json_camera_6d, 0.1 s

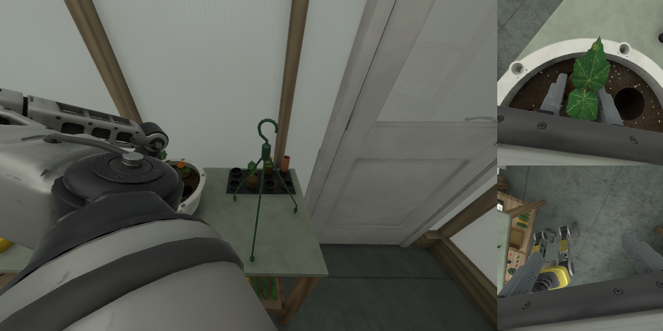R 434 110 -127, 0 79 62, 57 51 -65, 110. L -340 97 501, -45 81 37, -41 -56 72, 37. Base. Head 55 38. Camera 1325, 0 -79 -62
{"right": {"position": [0.434, 0.110, -0.127], "rotation": [0.820, -0.354, 0.451, 0.573, 0.505, -0.645], "gripper": 0.110}, "left": {"position": [-0.340, 0.097, 0.501], "rotation": [-0.791, -0.170, -0.588, -0.413, -0.561, 0.718], "gripper": 0.037}, "base": [0.000, 0.000, 0.000], "head": [0.959, 0.664]}

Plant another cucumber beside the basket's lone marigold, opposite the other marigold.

{"right": {"position": [0.434, 0.110, -0.127], "rotation": [0.820, -0.354, 0.451, 0.573, 0.505, -0.645], "gripper": 0.110}, "left": {"position": [-0.340, 0.096, 0.501], "rotation": [-0.791, -0.170, -0.588, -0.413, -0.560, 0.718], "gripper": 0.056}, "base": [0.000, 0.000, 0.000], "head": [0.958, 0.664]}
